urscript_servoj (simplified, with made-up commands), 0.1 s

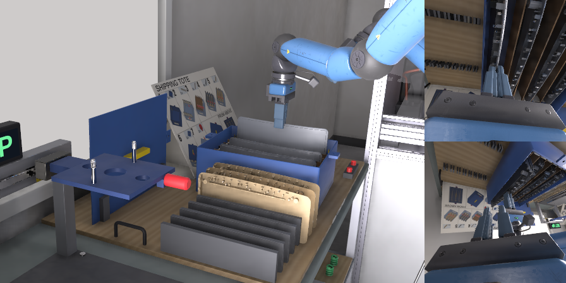R joints 3 7 116 33 -95 -45, 538 -121 307, 41 52 -75, -79 61 0, 16. L joints -18 34 61 0 -95 33, 605 43 176, -1 1 -100, -26 97 1, 3. Torso joints 825. Base. Camera -178 1218 549, 64 -71 -30, -74 -67 3
right: servoj([0.0603, 0.1217, 2.0228, 0.5827, -1.6639, -0.7785])
right: rq_move(212)
left: servoj([-0.3202, 0.5973, 1.0575, -0.0076, -1.6645, 0.5813])
left: rq_move(246)
set_torso([0.825])
set_base([0.000, 0.000, 0.0000])

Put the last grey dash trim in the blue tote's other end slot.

left: servoj([-0.3217, 0.6041, 0.9475, -0.0069, -1.5587, 0.5832])
left: rq_move(254)
set_base([0.000, 0.000, 0.0004])
